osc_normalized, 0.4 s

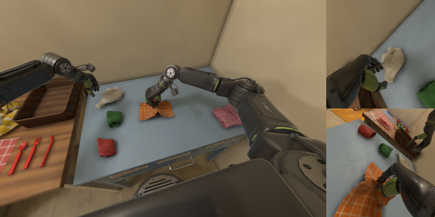R 505 -75 874, -1 0 -100, 6 100 0, 0, tips 16 37 124, 22 50 126, 7 50 125, -12 47 122, -28 49 109. L 630 226 943, -15 3 -99, -97 17 15, 37, tips 15 -20 124, 21 -73 125, 4 -73 125, -13 -74 122, -27 -75 110. Base. Head -15 52. Camera 97 -19 1375, 59 -16 -79, -26 -97 0

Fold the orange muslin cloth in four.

[-0.002, -0.003, 0.146, 0.000, 0.000, 0.000, 1.00, 0.000, 0.000, 0.000, 0.000, 0.000, 0.000, 0.000, 0.000, 0.000, 0.000, 0.000, 0.000, 0.000, 0.000, 0.000, 0.000, 0.000, 0.000, 0.000, 0.000, 0.000, 0.24, 0.000, 0.000, 0.000, 0.000, 0.000, 0.000, 0.000, 0.000, 0.000, 0.000, 0.000, 0.000, 0.000, 0.000, 0.000, 0.000, 0.000, 0.000, 0.000, 0.000]
